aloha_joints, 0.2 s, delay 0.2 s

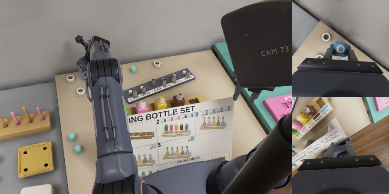R joints -24 -13 -9 124 -22 76 52, 271 -230 322, 0 0 -100, -49 -87 0, 38. L joints -9 80 -20 37 -26 43 53, 766 212 66, 42 27 -87, 54 -84 0, 42. Torso joints 572. Base. Camera -133 235 951, 59 -21 -78, -28 -96 5
[-0.150, 1.401, -0.357, 0.651, -0.457, 0.756, 0.931, 0.38, -0.419, -0.235, -0.152, 2.161, -0.382, 1.328, 0.900, 0.34, 0.572, 0.000, 0.000, 0.000]

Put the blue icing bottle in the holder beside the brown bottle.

[-0.257, 1.189, -0.315, 0.975, -0.497, 0.618, 0.805, 0.29, -0.419, -0.235, -0.152, 2.161, -0.382, 1.329, 0.900, 0.34, 0.572, 0.000, 0.000, 0.000]
